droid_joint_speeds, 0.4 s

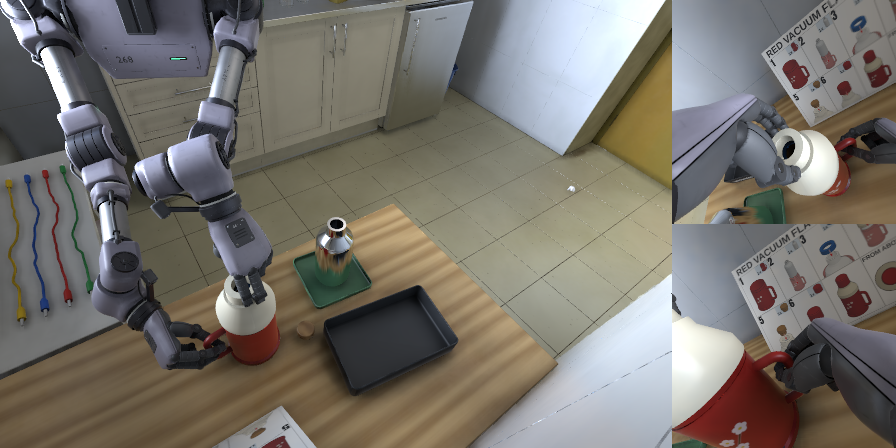R joints 49 -18 35 51 -36 4, 712 116 88, 3 91 -42, 100 -3 0, 0, tips 15 45 123, 21 52 125, 5 47 124, -12 43 56, -28 40 51. L joints 48 -17 74 -32 -91 27, 673 179 231, 0 -1 -100, -89 -45 1, 49, tips 14 -14 124, 23 -79 125, 5 -78 125, -12 -41 57, -27 -39 52. Torso joints 381. Base. Camera 1031 241 776, -65 18 -74, 19 98 7

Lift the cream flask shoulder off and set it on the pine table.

[0.00, 0.00, 0.00, 0.00, 0.00, 0.00, 1.00, 0.000, 0.000, 0.000, 0.000, 0.000, 0.000, 0.000, 0.000, 0.000, 0.000, 0.000, 0.000, 0.000, 0.000, 0.000, 0.13, -0.06, -0.30, -0.35, -0.13, 0.66, 0.64, 0.000, 0.000, 0.000, 0.000, 0.000, 0.000, 0.000, 0.000, 0.000, 0.000, 0.000, 0.000, 0.000, 0.000, 0.000, 0.000, 0.000, 0.000, 0.000]
